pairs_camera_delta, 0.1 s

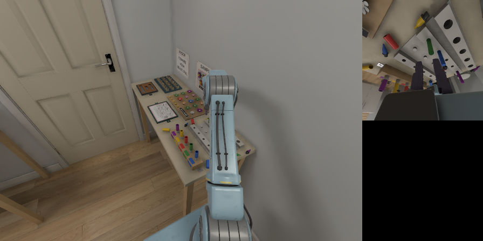R 160 -46 927, 0 83 55, 100 3 -4, 20. Camera 664, 0 -75 -66

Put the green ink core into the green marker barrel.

position x=+8 y=+0 z=+6 rotation rx=+0.2 ry=+0.1 rz=+0.0
